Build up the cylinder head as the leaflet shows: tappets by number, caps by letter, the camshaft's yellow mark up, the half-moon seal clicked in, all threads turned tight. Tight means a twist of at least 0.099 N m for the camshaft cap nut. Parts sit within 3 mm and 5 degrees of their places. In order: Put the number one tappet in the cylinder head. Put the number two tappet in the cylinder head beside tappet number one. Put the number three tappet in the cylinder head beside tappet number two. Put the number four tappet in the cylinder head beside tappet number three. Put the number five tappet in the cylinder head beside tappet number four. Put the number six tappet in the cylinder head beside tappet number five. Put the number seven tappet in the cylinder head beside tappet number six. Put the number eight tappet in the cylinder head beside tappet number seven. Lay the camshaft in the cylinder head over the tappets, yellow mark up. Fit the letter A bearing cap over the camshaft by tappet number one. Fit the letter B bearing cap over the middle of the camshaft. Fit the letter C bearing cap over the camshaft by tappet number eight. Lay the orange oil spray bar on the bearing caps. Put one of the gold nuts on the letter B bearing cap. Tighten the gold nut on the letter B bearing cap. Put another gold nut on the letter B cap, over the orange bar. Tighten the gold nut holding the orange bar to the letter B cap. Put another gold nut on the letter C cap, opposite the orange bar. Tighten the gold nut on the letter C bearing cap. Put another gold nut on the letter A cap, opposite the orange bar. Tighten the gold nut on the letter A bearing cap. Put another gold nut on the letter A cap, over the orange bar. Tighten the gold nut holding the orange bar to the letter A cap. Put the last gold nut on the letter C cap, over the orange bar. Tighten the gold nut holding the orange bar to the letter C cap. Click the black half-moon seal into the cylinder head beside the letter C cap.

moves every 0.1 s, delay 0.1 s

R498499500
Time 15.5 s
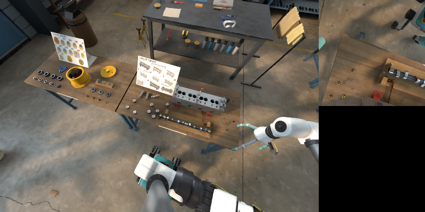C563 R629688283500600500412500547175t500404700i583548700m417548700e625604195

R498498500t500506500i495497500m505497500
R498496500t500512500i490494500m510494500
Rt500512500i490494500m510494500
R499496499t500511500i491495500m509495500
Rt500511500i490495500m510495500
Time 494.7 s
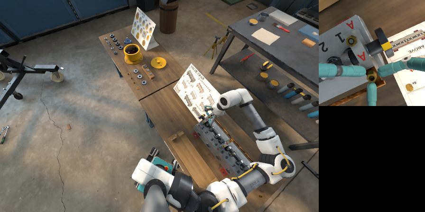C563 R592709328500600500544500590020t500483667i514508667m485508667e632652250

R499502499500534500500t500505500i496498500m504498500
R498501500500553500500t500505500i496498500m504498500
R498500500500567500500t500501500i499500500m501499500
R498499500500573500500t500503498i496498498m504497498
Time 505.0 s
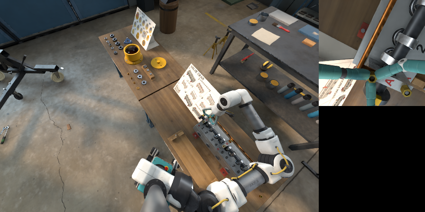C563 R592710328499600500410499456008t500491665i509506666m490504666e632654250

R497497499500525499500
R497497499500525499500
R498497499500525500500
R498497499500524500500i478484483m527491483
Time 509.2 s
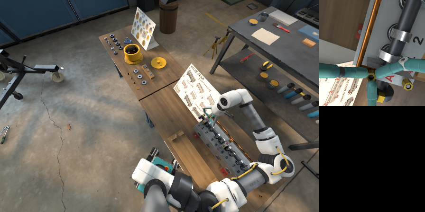C563 R592710328500600500405500469012t500487667i511506667m490506667e632653250

R499499499500523500500t500500501i500500501m500499500
R499499499500525500500t500509495i492495494m508495494
R499499499500525500500t500517489i483491487m517489487
R499499499500525500500t500522484i476487481m524485481
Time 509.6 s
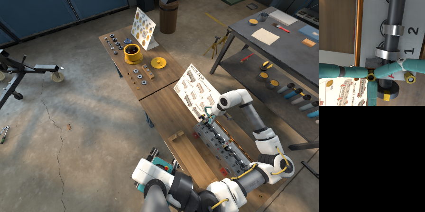C563 R593710328500600500400500492010t500488668i509505667m491506667e632654250

R499499499500525500500t500520486
R499498499500525499500m524484482
R498498499500525499500
R498498499500522499500
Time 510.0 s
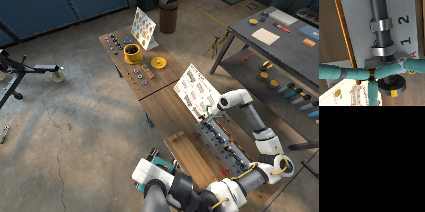C563 R592710328499600500401499517009t500490665i510505666m491507666e632654250

R499498499500517500500
R499498499500513500500
R499498499500510499500t500519488i474488482m523483482
R498498499500509499500
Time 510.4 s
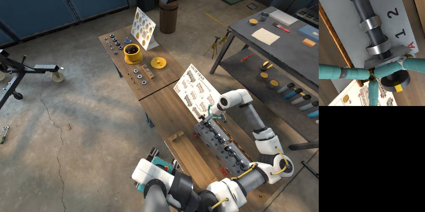C563 R592710328499600500408499540009t500490665i510504667m492508667e632654250

R498499499500509499500t500516491i474488481m523481480
R498499499500511500500e501497498
R498499499500516500500t500515492i473489479m523480479
R498499499500521500500
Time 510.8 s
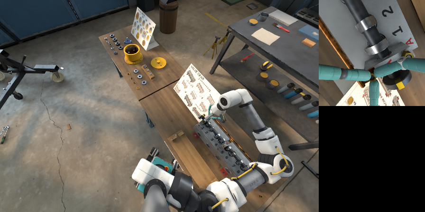C563 R593710328500600500413500549009t500491663i510504668m492509668e632654250

R498500499500524500500
R498500499500522500500
R498500499500517500500t500514494i472491479m521477479
R499500499500513500500
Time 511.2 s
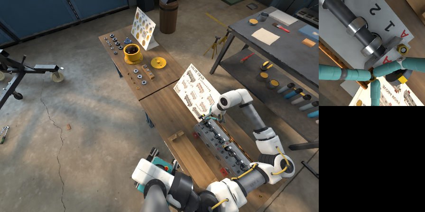C563 R592710328500600500427500569009t500491663i510503667m493510667e632653250

R499500500500510500500i472493479m519476479
R501500500500509499500
R501500500500508500500t500515493i475494481m518475479
R501501500500507500500
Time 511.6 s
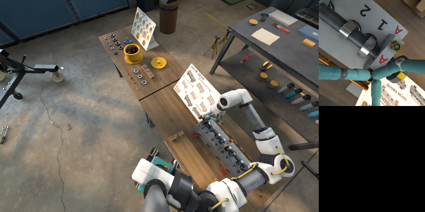C563 R592709328500600500436500577006t500491664i507503666m495510667e633653251

hold
Ri477492483m516474478
hold
hold
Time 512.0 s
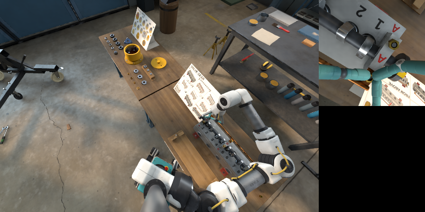C563 R592709328500600500442500581005t500491664i506504665m497510666e633653251

R502500500500494500500t500508497i488496493m510488490
R502498500500486500500t500501500i499500500m501500500
R502498500500467500500t500499500i501500500m499500500
R502498500501450500500t500498500i501500500m497501501
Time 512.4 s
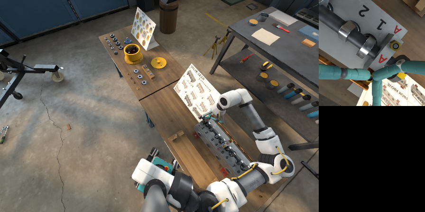C563 R593709328500600500436500576006t500491664i506505665m498510666e633653251

R501499500500436500500t500497500i501500500m496501501
R500499499500430500500t500496500i501500499
R499499499500428500500t500496500i503500499m497502500
R499499500500429500500t500499500
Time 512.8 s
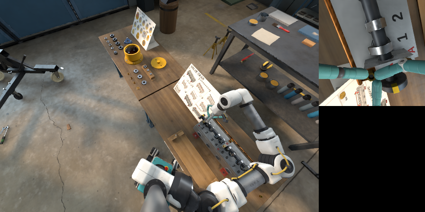C563 R593709328500600500402500519012t500487664i509506665m494512667e632653250

R498499500500429500500t500501500e501498498
R498499500501429500500t500500501i503502501m495499500
R498499500501429500500t500498503i503502502m494497501
R498499499500433499500m495496501
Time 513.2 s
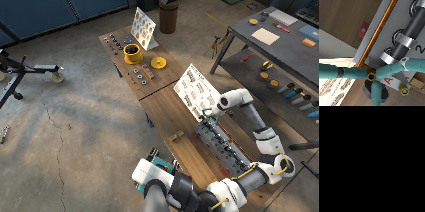C563 R592709328499600500418500443016t500486665i512507666m490512667e632653250

R498498499500451499500m497497500
R498498500500472499500
Rt500499500
R499499500
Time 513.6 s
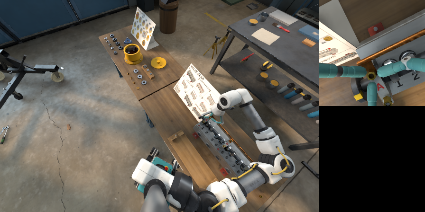C563 R592709328500600500458500409019t500484667i514508667m486509667e632653250

hold
hold
R499501499500502500500t500505500i496498500m504497500
R499502499500505500500
R499502499500511500500t500505500i496497500
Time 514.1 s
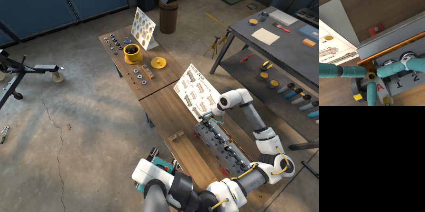C563 R592709328500600500458500409015t500486667i512507667m488507667e632653250

R498501499500517500500t500501500i496497500m504498500
R498500499500522500500t500499500m500500501
R498500499500524500500t500508495i492496495m508495495
R499500500500525500500t500516489i483491488m517490488
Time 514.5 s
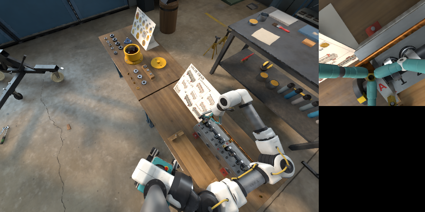C563 R592710328500600500442500419011t500487668i509505667m490506668e632653250

R498499500500525500500t500518489i482491487m518489487
R498499500500525500500t500516490
R499499499500524500500t500517489i478490485m519486485
R499499499500520500500t500519487i475489483m521484483
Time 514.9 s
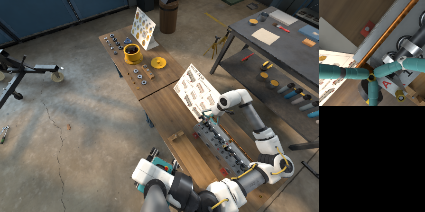C563 R592710328500600500424500435009t500489666i511504667m492507667e632653250

R499498499501515500500t500520487i473489482
R499499499500499500500i473490482m521483483
Rm520482483
hold
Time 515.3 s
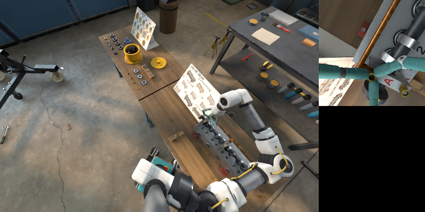C563 R592710328499600500415499447009t500489666i511504666m492508666e632654250

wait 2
Rt500517490i477491485m518485486
Rt500507496i489496495m508493495
Rt500499500i500500501m500500501
Rt500499500i501500500m499500500
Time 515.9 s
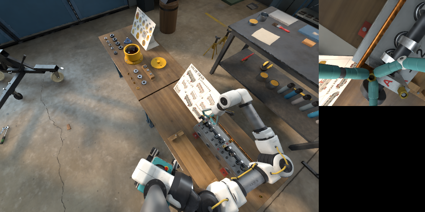C563 R592710328499600499417499444009t500489666i511504667m492507667e632654251

Rt500498500i502501500m498501500
Rm498501500
Rt500496499i504503500m495502500
Rt500493500i504504500m493502500
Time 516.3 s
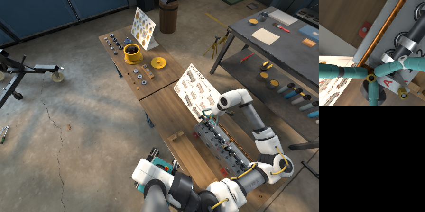C563 R592710328499600499417499444014t500486666i513504667m490508667e632654250

R498498500t500494501i503504500
Rt500498501
Rt500500501
R499488498t500500501i500501500m500499500
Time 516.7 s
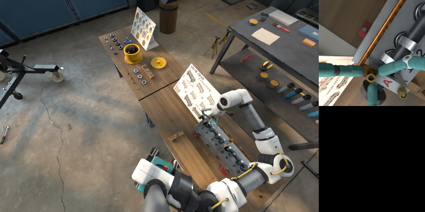C563 R592710328499600500417499444025t500480666i516509667m484510667e632654251

R502475495t500500501
R512471478500498500500
R526477456500496500500
R539487437500493500500
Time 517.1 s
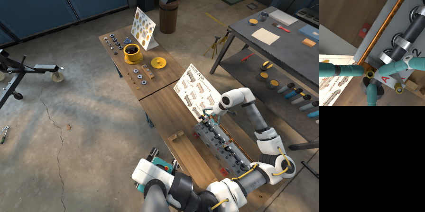C563 R593706327499600500417499444025t500480668i516509667m484510667e632652249

R546492425500491500500
R547494422500488500500
R547494422500485500500
R547494422499483500500
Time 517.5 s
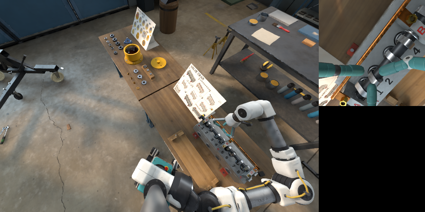C563 R607701304499600501423500437025t500481668i516509667m484509667e639652225

R547494422499482499500
R547494422499481499500
R547494422500480499500
R547495422500479500500
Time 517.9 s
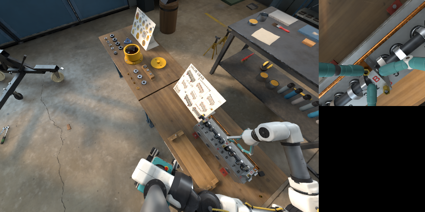C563 R622700279500600501437500423025t500481668i516509667m484509667e637651195

R548496422500479500500
R548501422499479499500e465496426
R548506423499479499500e463499434
R546516424499479499500e461502439
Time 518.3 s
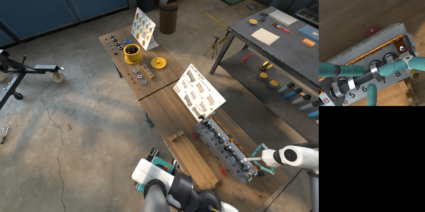C563 R636699257499600501454501411025t500481668i516509667m484509667e627650169

R545526426500479499500
R542538430500480499500
R540548435500481499500
R536558442500482499500e474501473
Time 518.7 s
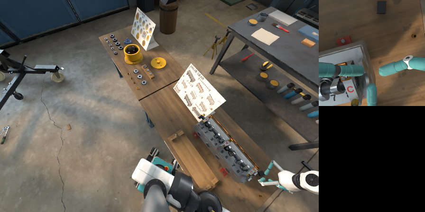C563 R653706231500600501478501402025t500481668i516509667m484509667e615650151

R533565447500483499500e479503479
R530568451500485499500e486505487
R528568454500487499500e492506492
R522562463500491499500
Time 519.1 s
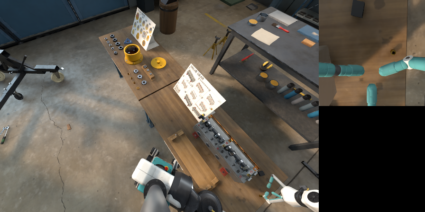C563 R665727212499600501497501400025t500481668i516509667m484509667e607650144

R515554475500494499500
R507537486
R502520495
hold
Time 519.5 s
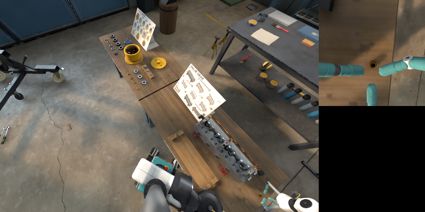C563 R671746203499600501506501400025t500481668i516509667m484509667e607652144

R498500500500500499500
hold
hold
R498508500500508500500
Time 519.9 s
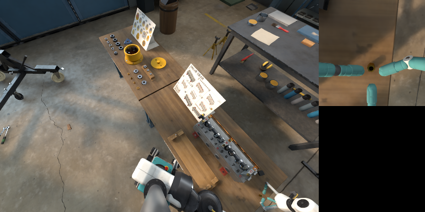C563 R671748202500600501506501400025t500481668i516509667m484509667e607652144

R497519500500515500500
R497526500500519500500e505506505
R497525501499519499500
R498517500500513499500
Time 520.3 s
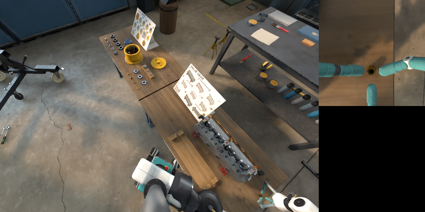C563 R671753202500600501494501400025t500481668i516509667m484509667e608652144

R498508501
hold
R498499500500501500500
hold
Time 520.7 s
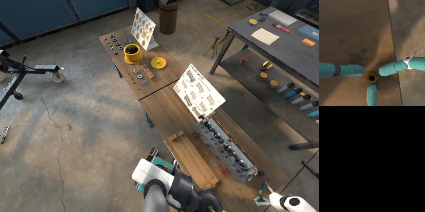C563 R670757202501600500483500401025t500481668i516509667m484509667e608652145

hold
hold
Rt500505500i496498501m504498501
hold
Rt500505500i496498500m504498500
